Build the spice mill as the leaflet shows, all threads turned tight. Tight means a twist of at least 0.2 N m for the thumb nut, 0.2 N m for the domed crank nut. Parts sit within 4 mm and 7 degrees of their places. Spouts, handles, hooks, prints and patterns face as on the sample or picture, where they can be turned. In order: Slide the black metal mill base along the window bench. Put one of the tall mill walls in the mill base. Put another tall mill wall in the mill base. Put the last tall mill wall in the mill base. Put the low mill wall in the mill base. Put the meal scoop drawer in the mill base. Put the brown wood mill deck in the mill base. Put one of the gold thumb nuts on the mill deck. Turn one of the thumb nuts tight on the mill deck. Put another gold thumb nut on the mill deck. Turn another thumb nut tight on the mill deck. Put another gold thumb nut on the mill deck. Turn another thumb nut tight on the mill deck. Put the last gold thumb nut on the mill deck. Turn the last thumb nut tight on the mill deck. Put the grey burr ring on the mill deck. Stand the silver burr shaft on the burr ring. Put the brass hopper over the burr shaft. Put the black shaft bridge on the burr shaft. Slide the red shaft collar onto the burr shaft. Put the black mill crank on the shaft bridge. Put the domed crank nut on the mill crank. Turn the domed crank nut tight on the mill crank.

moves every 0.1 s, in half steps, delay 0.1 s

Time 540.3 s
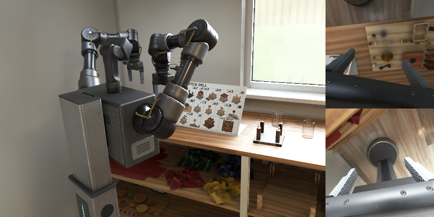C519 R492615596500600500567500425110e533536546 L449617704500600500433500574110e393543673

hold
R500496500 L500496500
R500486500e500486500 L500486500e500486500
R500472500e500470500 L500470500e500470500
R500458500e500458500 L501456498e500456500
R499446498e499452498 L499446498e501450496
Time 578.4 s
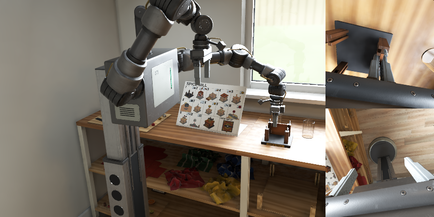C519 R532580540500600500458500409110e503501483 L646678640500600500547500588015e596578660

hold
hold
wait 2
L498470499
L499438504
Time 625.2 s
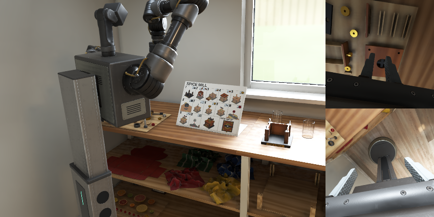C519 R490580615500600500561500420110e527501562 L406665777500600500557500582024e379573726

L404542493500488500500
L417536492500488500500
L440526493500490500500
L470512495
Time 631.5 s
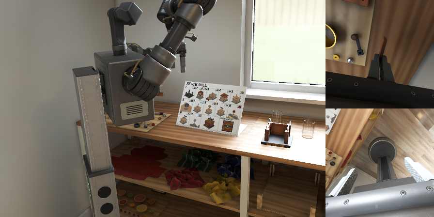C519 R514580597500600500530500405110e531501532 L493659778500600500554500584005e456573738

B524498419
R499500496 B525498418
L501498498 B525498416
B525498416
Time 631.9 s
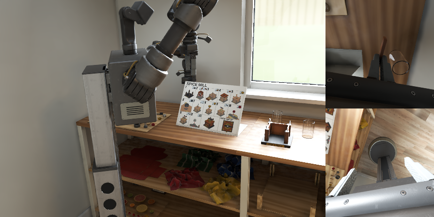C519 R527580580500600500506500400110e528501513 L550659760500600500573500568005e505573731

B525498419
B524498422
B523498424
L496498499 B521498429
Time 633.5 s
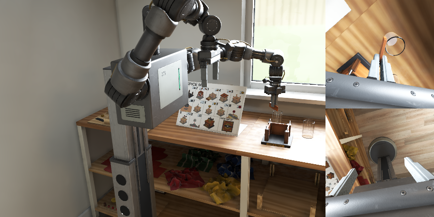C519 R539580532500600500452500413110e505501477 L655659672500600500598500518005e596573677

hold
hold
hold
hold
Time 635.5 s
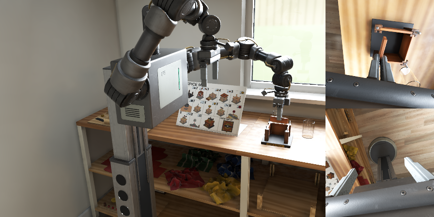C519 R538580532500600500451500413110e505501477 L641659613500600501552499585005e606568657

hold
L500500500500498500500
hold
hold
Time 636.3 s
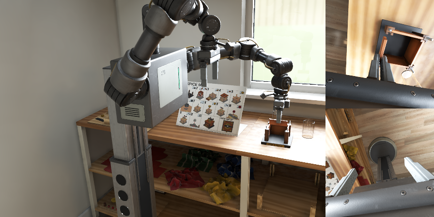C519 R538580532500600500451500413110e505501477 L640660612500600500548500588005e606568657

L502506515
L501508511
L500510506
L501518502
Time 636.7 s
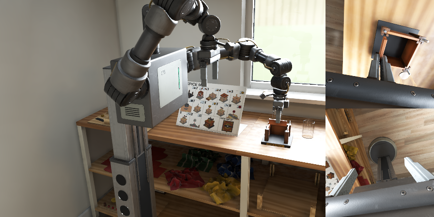C519 R538580532500600500451500413110e505501477 L640662615500600500547500588005e606569659

L499528502
L499530502
L500522500
L501512498
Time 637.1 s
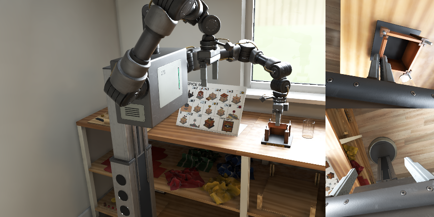C519 R538580532500600500451500413110e505501477 L640666615500600500547500588005e606572658

L498504499
hold
hold
hold
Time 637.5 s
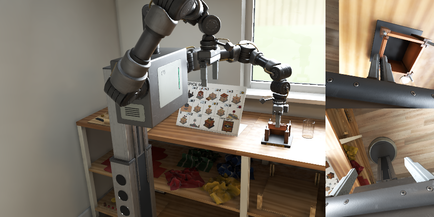C519 R538580532500600500451500413110e505501477 L640667615500600500547500588005e606572658

L500500500
L500502500
L500504500
L500506500
L500508500
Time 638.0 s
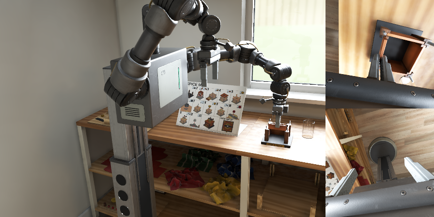C519 R538580532500600500451500413110e505501477 L640668615500600500547500588005e606573658

L498510499
L498510499
L500510500
L500510500
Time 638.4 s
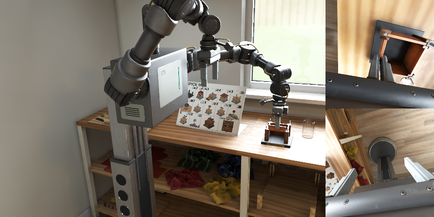C519 R538580532500600500451500413110e505501477 L640670615500600500547500588005e607574658

L500510500
L500510500
L500508500
L500508500
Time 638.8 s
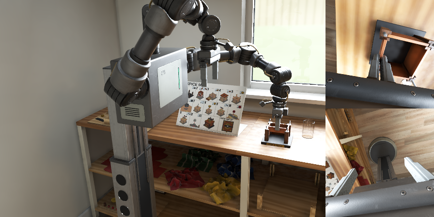C519 R538580532500600500451500413110e505501477 L640672615500600500547500588005e607575657

L500510500
L498510499
L498510499
L499510498
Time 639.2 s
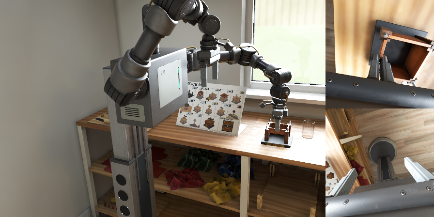C519 R538580532500600500451500413110e505501477 L640674615500600500547500588005e607576657

L500510500
L500506500
L500504500
hold
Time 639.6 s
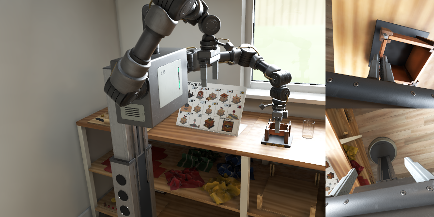C519 R538580532500600500451500413110e505501477 L640676615500600500547500588005e607577657

hold
hold
L500500500500500500519
hold
hold
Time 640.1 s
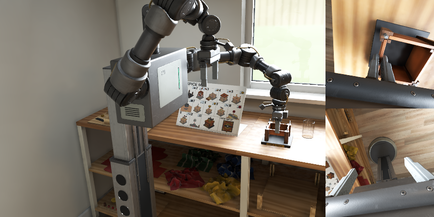C519 R538580532500600500451500413110e505501477 L640676615500600500547500588022e607577656

hold
hold
hold
L496470499
L487442494500498500500e494464513
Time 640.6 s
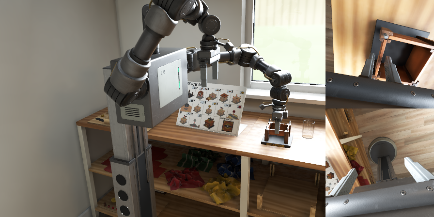C519 R539580532500600500451500413110e505501477 L640675615500600500547500588024e607576657

L461422484500494500500e490452520
L426424474500492500500
L399436466500488500500
L387452465500486500500
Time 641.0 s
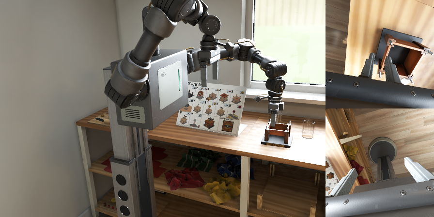C519 R538580532500600500451500413110e504502477 L628660611501600500543500590024e605569662

L384464470499486502500e494470505
L389468474499488502500e498466493
L409474482499490502500
L433482489501492502500
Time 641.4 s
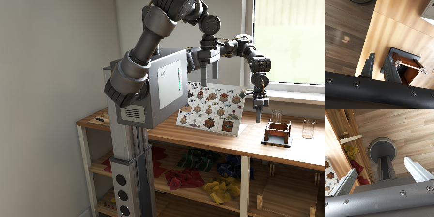C519 R538580532500600500451500413110e505501477 L607654606501600500535500594024e604563662

L464490494
hold
L498500499
hold
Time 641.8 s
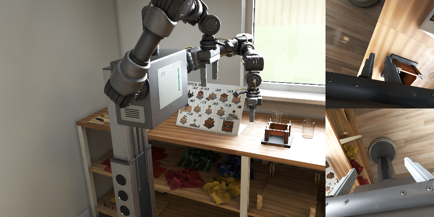C519 R538580532500600500451500413110e505501477 L603653605500600501533499594024e604563661

hold
L498500499 B499500502
B497500508
B494500516
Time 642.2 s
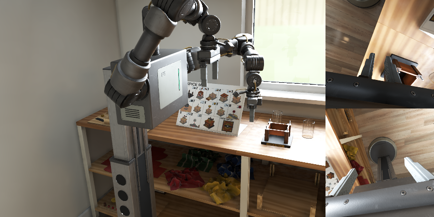C519 R538580532500600500452500412110e505501477 L602653606500600501532499595024e603563663

B490500525
B487500533
L496498505 B484499541
R497498503 B481499549
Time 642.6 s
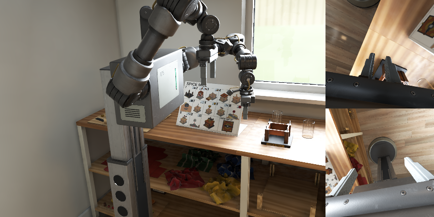C519 R538580542500600500461500408110e509501483 L594653621500600501523499597024e589563677

B478499555
B475499561
R498500501 L498500501 B474498567
B472498572
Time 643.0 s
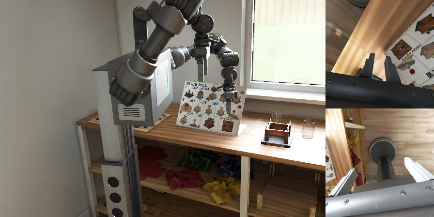C519 R533580558500600500478500402110e516501496 L574653647500600500505500600024e559563701

B470498576
B469498578
B468498581
L498498499 B467497584
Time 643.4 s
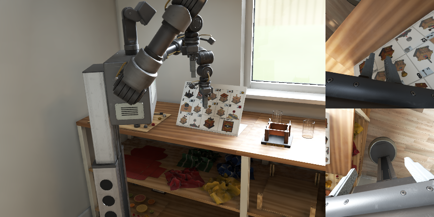C519 R523580578500600500501500400110e521501514 L542653674500600500482500598024e515563723

B467497583
B468497582
B469497579
L501498496500498500500 B469497578
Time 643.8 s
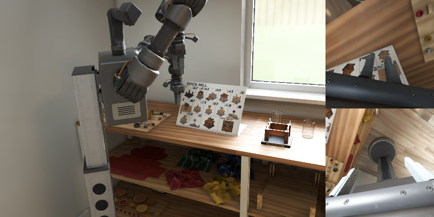C519 R507580596500600500526500403110e521501533 L502653694500600500458500591024e463563735

B470498575
B472498570
B474498567
L502500499 B476498563
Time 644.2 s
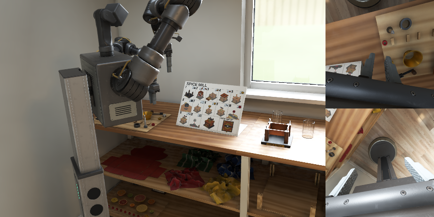C519 R490580608500600500546500411110e517501550 L463653702500600500439500579024e417563734

B479498554
L504500499 B481498547
B484499540
L502500499500502500500 B487499533
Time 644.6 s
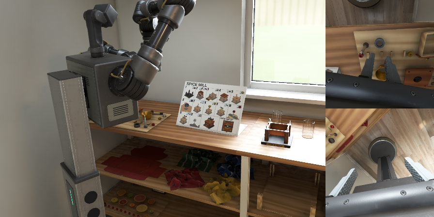C519 R477580614500600500559500419110e513501560 L437653703500600500428500569024e387563727

B490499527
B494499519
R502500499 L504500499 B497499509
L506500500
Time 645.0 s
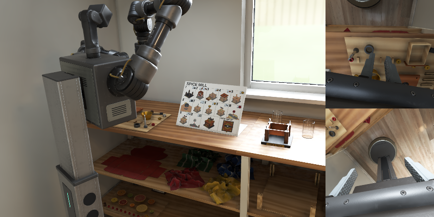C519 R472580615500600500563500422110e511501563 L428653702500600500425500566024e376563724

hold
hold
hold
hold
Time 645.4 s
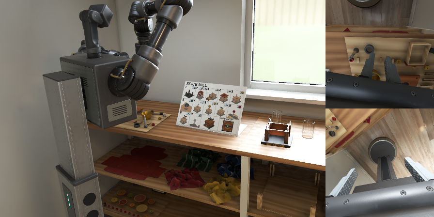C519 R473580615500600500563500422110e511501563 L428653702500600500425500566024e376563724

hold
hold
hold
L492512529500496500540 B500500500
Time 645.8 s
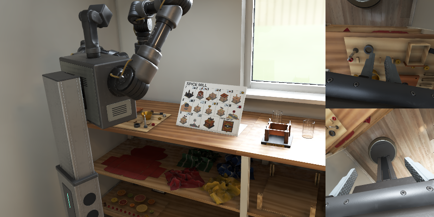C519 R472580615500600500563500423110e511501564 L428653702500600500425500566024e376563724

L482524561502492501540
L466538594500486500540
L455544610500484500540
L443548615500482500540e442526493
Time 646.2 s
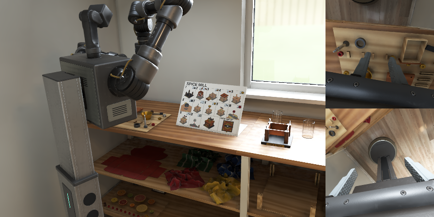C519 R472580615500600500563500423110e511501563 L423659718500600500420500559057e367568724

L438546613502484501540e454518493
L431544609502484501530
L429542600502486499500
L439534580502488499500
